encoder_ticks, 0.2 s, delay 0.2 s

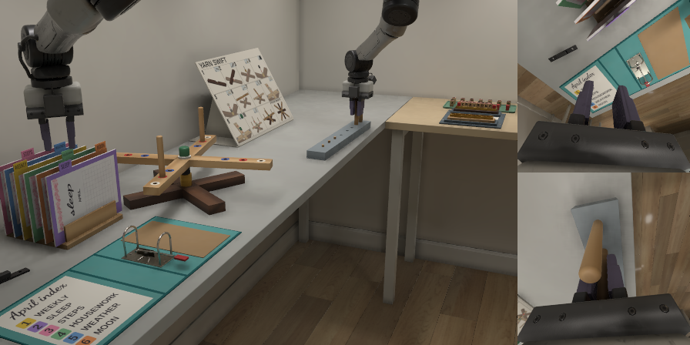R joints -31 46 18 59 65 -56 50, 114 -709 73, 0 0 -100, -100 3 -1, 13. L joints -4 71 -26 113 59 -72 -15, 330 447 240, 0 0 -100, -73 -69 0, 30. Torso joints 753. Base. Camera -456 1215 518, 42 -85 -32, -90 -44 -2
1700,2576,2249,2716,2786,1415,2614,13,1998,2851,1752,3330,2715,1232,1880,30,753,0,0,2048

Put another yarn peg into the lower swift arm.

1646,2590,2281,2781,2792,1396,2649,0,1998,2850,1752,3330,2715,1232,1880,30,753,0,0,2048
